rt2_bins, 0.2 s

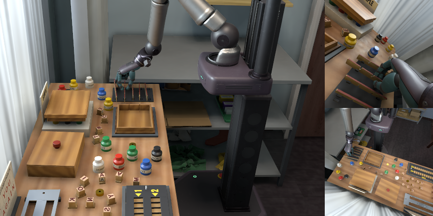R 472 -157 832, 7 0 -100, 100 0 7, 11, tips 15 34 125, 24 59 126, 6 60 126, -10 40 66, -21 39 60. Base. Camera 465 1538 1693, -9 -86 -50, -100 8 5

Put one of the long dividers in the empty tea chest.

0 128 128 128 128 128 128 255 128 133 128 128 123 128 128 123 128 128 128 128 128 128 128 128 128 128
